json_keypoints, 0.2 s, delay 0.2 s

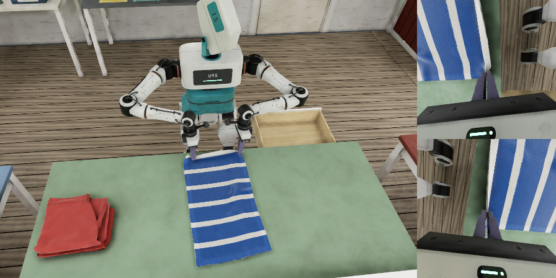R 432 -130 837, 12 5 -99, 99 6 12, 6. L 415 124 838, 12 -3 -99, -99 -7 -12, 4. Base. Camera 1432 -175 2125, -65 8 -75, 11 99 1
{"right": {"points": [417.4, -136.5, 955.9, 418.7, -130.9, 835.3, 444.5, -129.2, 838.5]}, "left": {"points": [400.6, 128.2, 957.1, 403.3, 123.3, 836.6, 427.3, 124.9, 839.5]}, "base": [0.0, 0.0, 0.000]}

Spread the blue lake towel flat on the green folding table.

{"right": {"points": [416.2, -135.8, 944.8, 414.3, -131.6, 824.1, 441.1, -129.8, 826.8]}, "left": {"points": [399.0, 128.1, 945.4, 401.1, 123.5, 825.1, 420.9, 124.9, 827.0]}, "base": [-0.1, 0.0, 0.000]}
